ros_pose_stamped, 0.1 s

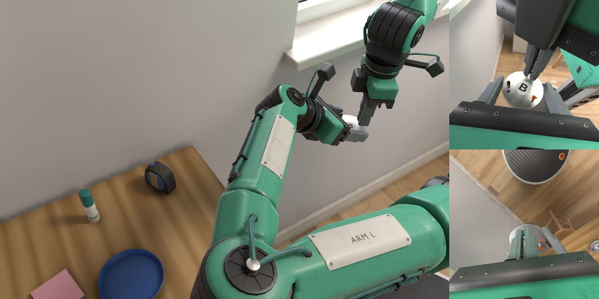R 342 158 1059, 1 1 -100, -78 62 0, 4. L 356 183 1044, -14 -85 -51, -99 16 1, 74. Camera -17 772 1645, 56 -40 -73, -58 -81 0
right_pose: {position: {x: 0.3416, y: 0.1584, z: 1.0592}, orientation: {x: -0.434, y: 0.901, z: 0.005, w: 0.007}}
right_gripper: {position: 0.0044}
left_pose: {position: {x: 0.3563, y: 0.1834, z: 1.0444}, orientation: {x: 0.564, y: -0.661, z: 0.318, w: 0.379}}
left_gripper: {position: 0.0742}

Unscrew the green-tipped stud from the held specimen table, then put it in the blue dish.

right_pose: {position: {x: 0.3409, y: 0.1570, z: 1.0593}, orientation: {x: -0.632, y: 0.775, z: 0.001, w: 0.001}}
right_gripper: {position: 0.0000}
left_pose: {position: {x: 0.3567, y: 0.1841, z: 1.0446}, orientation: {x: 0.565, y: -0.661, z: 0.319, w: 0.378}}
left_gripper: {position: 0.0642}
